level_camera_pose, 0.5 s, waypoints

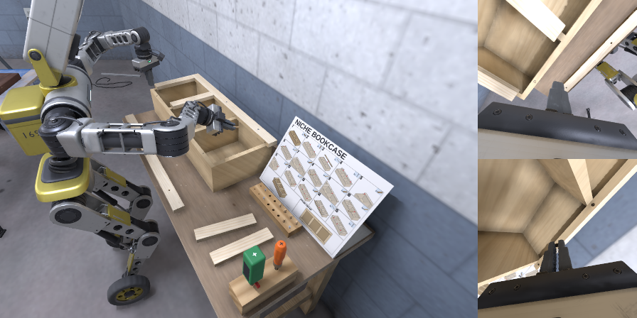R -25 630 915, 70 59 40, -9 -49 87, 6. L -408 558 1165, 0 100 0, -54 0 -84, 0. Base. Camera 810, 0 66 75, 100 -1 0
R494657479570559540491451587006 L398640541500600500446500416000 B500500500

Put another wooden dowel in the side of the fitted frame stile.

R485660501574550545450496587000 L398639541
